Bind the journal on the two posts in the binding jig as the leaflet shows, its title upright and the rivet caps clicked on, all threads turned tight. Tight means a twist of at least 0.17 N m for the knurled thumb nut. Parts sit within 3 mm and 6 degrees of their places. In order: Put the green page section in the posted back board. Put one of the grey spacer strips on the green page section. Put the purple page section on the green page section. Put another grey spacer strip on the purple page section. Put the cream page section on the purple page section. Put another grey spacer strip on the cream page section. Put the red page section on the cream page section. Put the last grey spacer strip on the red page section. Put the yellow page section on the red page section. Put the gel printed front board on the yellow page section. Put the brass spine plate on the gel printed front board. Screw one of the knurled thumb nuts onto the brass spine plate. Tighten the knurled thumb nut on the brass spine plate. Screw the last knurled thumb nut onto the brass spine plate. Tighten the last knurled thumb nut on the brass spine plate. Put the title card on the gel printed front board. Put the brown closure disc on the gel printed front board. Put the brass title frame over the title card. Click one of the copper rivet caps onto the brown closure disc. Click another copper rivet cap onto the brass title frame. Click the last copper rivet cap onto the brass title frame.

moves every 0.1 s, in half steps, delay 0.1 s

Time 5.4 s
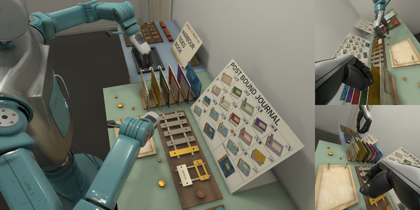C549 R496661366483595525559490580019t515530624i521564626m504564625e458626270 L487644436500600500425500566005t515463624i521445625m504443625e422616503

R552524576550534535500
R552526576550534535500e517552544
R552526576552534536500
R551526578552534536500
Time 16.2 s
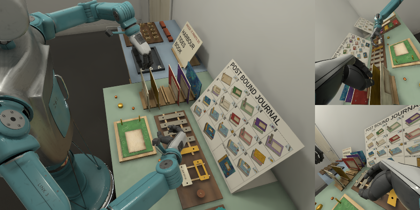C549 R512670368450552570581499558032t515523624i521570625m504570625e458643280 L487644436500600500425500566006t515464625i521443625m504443625e422616503

R528514507481444447500
R529514505479444446500
R528516507479442446500
R526514506478442445500e548468561
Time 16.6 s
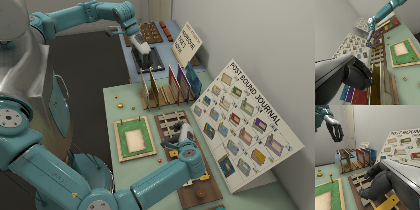C549 R518674369453579540547483587032t515523624i521570625m504570625e469641294 L487644436500600500425500566006t515464625i521443625m504443625e422616503

R524514505478444445500e541466553
R525516503479444446500e534468550
R524518505479444448500
R522518504479444448500
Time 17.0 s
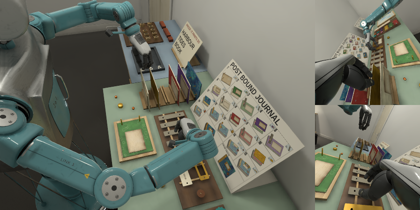C549 R524678369478597512501488599032t515523624i521570625m504570625e476634305 L487644436500600500425500566006t515464625i521443625m504443625e422616503

R521516503479448450500
R513510502487466467500
hold
hold
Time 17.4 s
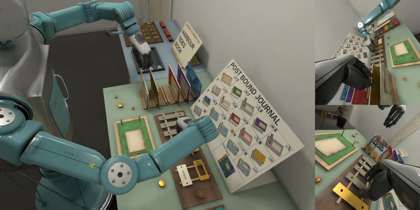C549 R528681368500600500475500597032t515523624i521570625m504570625e478632308 L487644436500600500425500566006t515464625i521443625m504443625e422616503

hold
R497524512
R495546520
R497552516
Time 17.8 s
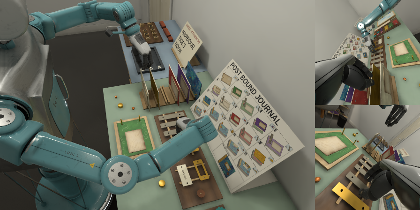C549 R527685371500600500475500597032t515523624i521570625m504570625e477634310 L487644436500600500425500566006t515464625i521443625m504443625e422616503

R499538506
R499522502
hold
hold
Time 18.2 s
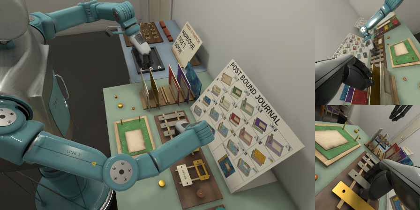C549 R527691371500600500475500597032t515523624i521570625m504570625e477636312 L487644436500600500425500566006t515464625i521443625m504443625e422616503

Rt500502500i500497500m500498500
Rt500505500i500495500m500496500
Ri500494500
Rt500504500i500494500m500496500
Rt500503500i500494499m500496500
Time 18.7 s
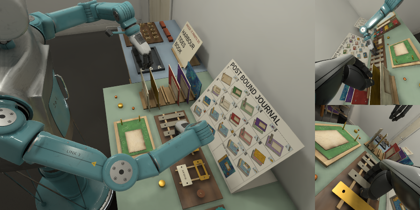C549 R527691371500600500475500597024t515527624i521566626m504567625e477637312 L487644436500600500425500566006t515464625i521443625m504443625e422616503

Rt500503500i500494499m500496500
Rt500499500i500499499m500496500
Rt500502500i500499500m500501500
Rt501506498i500496499m500500499
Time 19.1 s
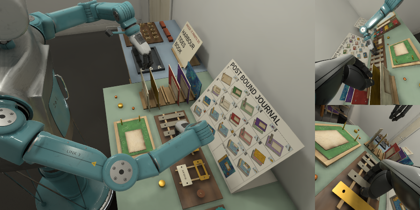C549 R527691371500600500475500597022t515527624i521563625m504564625e477636312 L487644436500600500425500566006t515464625i521443625m504443625e422616503

Rt501511498i499494499m500499499
Rt501511497i499493498m500497499
Ri499493498
Ri500492498m500496499
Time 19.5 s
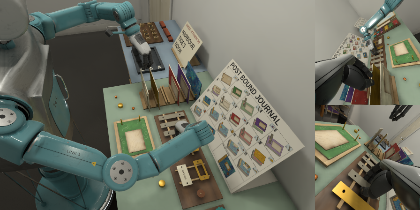C549 R527691371500600500475500597020t515529624i521563625m504564625e477636312 L487644436500600500425500566006t515464625i521443625m504443625e422616503

hold
hold
R501462494
R495428491
R463422507e497478454
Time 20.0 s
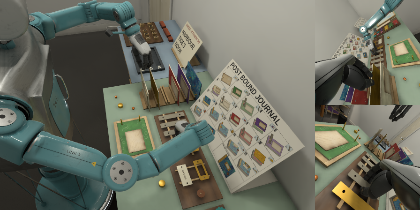C549 R527683370500600500475500597020t515528624i521562626m504564625e477634309 L487644436500600500425500566006t515464625i521443625m504443625e422616503

R424444528e487492447
R396468546
R382488557
R375498562
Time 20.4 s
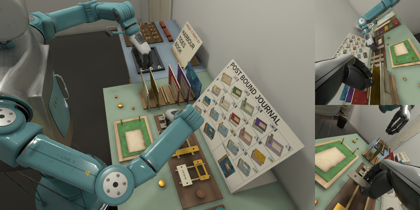C549 R511675377501600499475501597020t515528624i521562626m504564625e474635300 L487644436500600500425500566006t515464625i521443625m504443625e422616503

R372498563
R372498563
R378500559
R407508546
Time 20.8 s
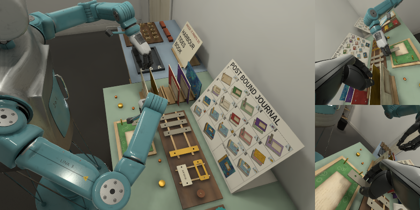C549 R484675390501600499475501597020t515528624i521562626m504564625e473639301 L487644436500600500425500566006t515464625i521443625m504443625e422616503

R440518529e498514513
R472516513
R491506505
R499500502502500501500
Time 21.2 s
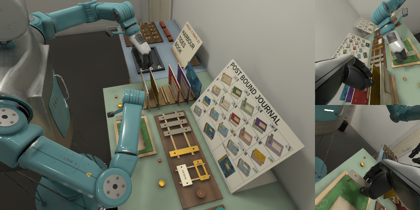C549 R473677395500600500475500597020t515528624i521562626m504564625e472641303 L487644436500600500425500566006t515464625i521443625m504443625e422616503

hold
R503502499
R502510501504502502500
R502516501505504504500
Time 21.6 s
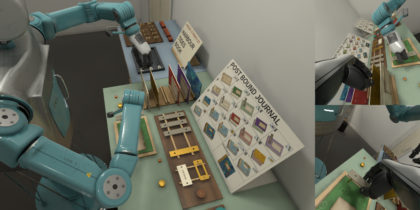C549 R473678395500600501475499597020t515528624i521562626m504564625e472642302 L487644436500600500425500566006t515464625i521443625m504443625e422616503

R500512500503504504500
hold
R500500500
hold
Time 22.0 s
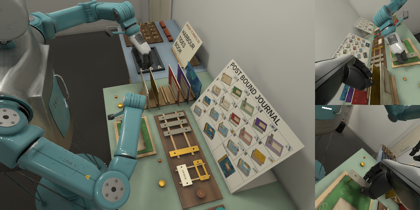C549 R473680395498600502477497597020t515528624i521562626m504564625e471643302 L487644436500600500425500566006t515464625i521443625m504443625e422616503

hold
R500502500501500498500
R500504500
R500508500
R500508500
R500506500
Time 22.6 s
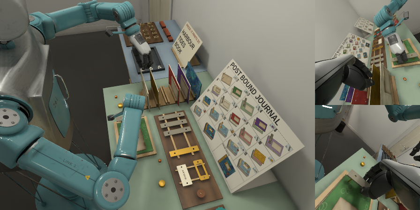C549 R473681396499600503477497597020t515528624i521562626m504564625e471643301 L487644436500600500425500566006t515464625i521443625m504443625e422616503

hold
hold
hold
R500506500
R498512499
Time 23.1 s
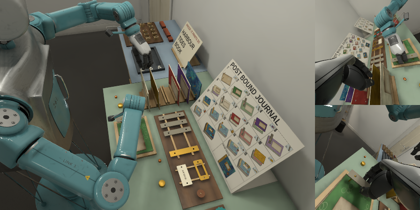C549 R473682395499600503477497597020t515528624i521562626m504564625e470644301 L487644436500600500425500566006t515464625i521443625m504443625e422616503

R498518499500502500500
R500522500
R500526500
R500526500t501507498i499494498m500498499
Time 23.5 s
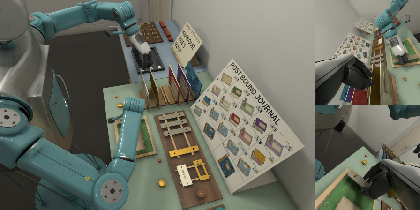C549 R473685395499600503478497598020t515528624i521562626m504564625e469646301 L487644436500600500425500566006t515464625i521443625m504443625e422616503

R500516500t500503500i500498500m500499500
Rt500499500i500501500m500501500
R500500500t500499500i500502500m500502500
Rt500498500i500502500m500502500
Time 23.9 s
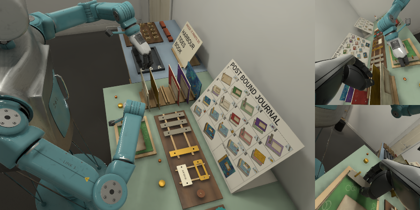C549 R473688395499600503478497598023t515527624i521564626m504565625e469646301 L487644436500600500425500566006t515464625i521443625m504443625e422616503

Rt500498500i500502500m500503500
Rt500496500i500503500m500503500
hold
hold
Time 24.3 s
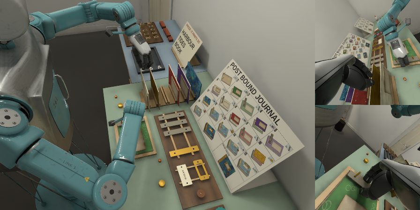C549 R473688395499600503478497598027t515525624i521566626m504568625e469646301 L487644436500600500425500566006t515464625i521443625m504443625e422616503

Rt500498500
hold
hold
R505458489t501504500i500497499m500496500
R511420481504502502500
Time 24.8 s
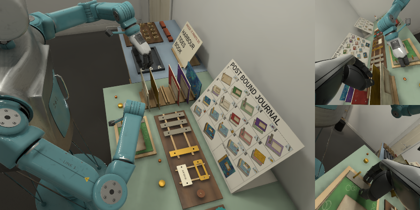C549 R473685395499600503478497598029t515523624i521567626m504568625e469645300 L487644436500600500425500566006t515464625i521443625m504443625e422616503

R530422488508512511500t501505500i500497500
R551450500512526521500t500504500
R577470515519540534500t500501500i500499500
R595482523525548541500t500505499i500496499m500498500
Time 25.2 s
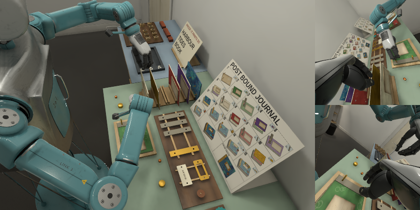C549 R483673395486598513497486599021t515528624i521564625m504564625e470642298 L487644436500600500425500566006t515464625i521443625m504443625e422616503

R601488524528554542500t500499500i500499500m501500500
R603488525528556542500t500503500i500498500m500499500
R602488527528556542500t500499501i500502500m500501500
R601490526528556542500i500502500e501514529
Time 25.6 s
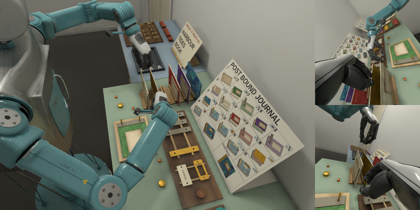C549 R504669401467585541541473587018t515530624i521562625m504564625e470646303 L487644436500600500425500566006t515464625i521443625m504443625e422616503

R599492525528556542500e503512530
R599490525528556542500
R598492527528556542500
R597492529528556542500
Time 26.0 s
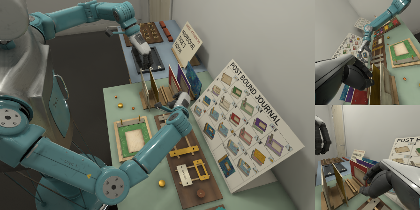C549 R527666409466559574582480553020t515529624i521564625m504564625e470648311 L487644436500600500425500566006t515464625i521443625m504443625e422616503

R594492530528556544500
R589490527525552541500
R556494518516534523500
R521498508505514507500
